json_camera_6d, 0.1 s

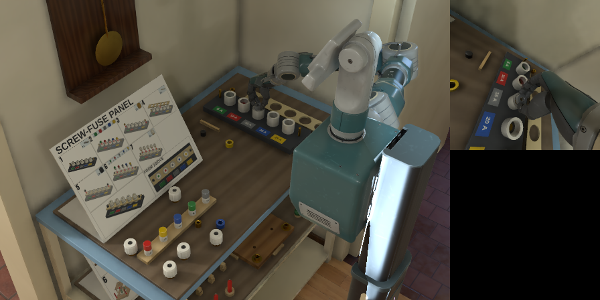R 112 -153 1986, 0 75 67, -63 -52 58, 17, tips 15 31 124, 24 63 125, 6 63 125, -10 43 56, -22 41 51. Base. Camera 1309, 0 -74 -67
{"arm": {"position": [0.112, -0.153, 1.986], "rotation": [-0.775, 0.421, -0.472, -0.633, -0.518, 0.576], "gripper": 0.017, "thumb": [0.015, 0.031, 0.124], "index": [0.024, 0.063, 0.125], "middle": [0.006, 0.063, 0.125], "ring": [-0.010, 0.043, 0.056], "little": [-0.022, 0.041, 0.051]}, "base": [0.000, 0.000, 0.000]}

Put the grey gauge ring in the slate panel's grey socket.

{"arm": {"position": [0.112, -0.151, 1.989], "rotation": [-0.774, 0.420, -0.473, -0.633, -0.518, 0.575], "gripper": 0.003, "thumb": [0.016, 0.046, 0.119], "index": [0.023, 0.055, 0.123], "middle": [0.006, 0.055, 0.122], "ring": [-0.010, 0.042, 0.057], "little": [-0.021, 0.041, 0.052]}, "base": [0.000, 0.000, 0.000]}
